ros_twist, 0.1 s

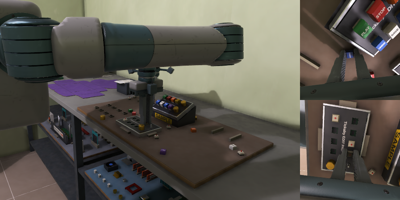R 506 -19 45, 0 0 -100, 100 0 0, 16. L 648 125 29, 0 0 -100, -68 -73 0, 21. Base. Camera -46 -742 397, 60 75 -28, 79 -61 3

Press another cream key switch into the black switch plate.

right_twist: {linear: {x: 0.000, y: 0.000, z: 0.000}, angular: {x: 0.00, y: 0.00, z: 0.00}}
right_gripper: {position: 0.030}
left_twist: {linear: {x: 0.000, y: 0.000, z: 0.000}, angular: {x: 0.00, y: 0.00, z: 0.00}}
left_gripper: {position: 0.021}
cmd_vel: {linear: {x: 0.000, y: 0.000}, angular: {z: 0.00}}
